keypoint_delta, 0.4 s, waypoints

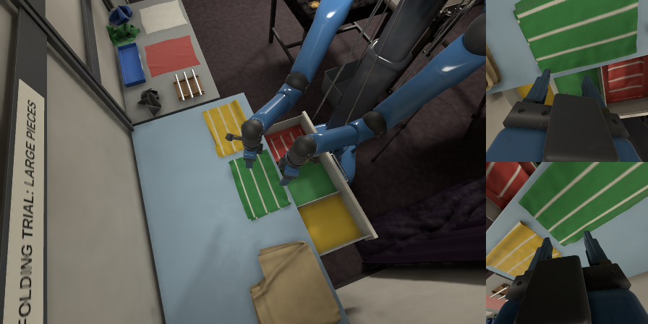R -3 894 415, -4 100 -1, -13 -1 -99, 63. L 133 897 336, -19 98 -8, 12 10 99, 63. Base. Camera 1826, -4 91 41, 100 4 0

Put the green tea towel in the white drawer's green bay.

R478493457484500512528502492 L483491517479496511522505493 B500500500
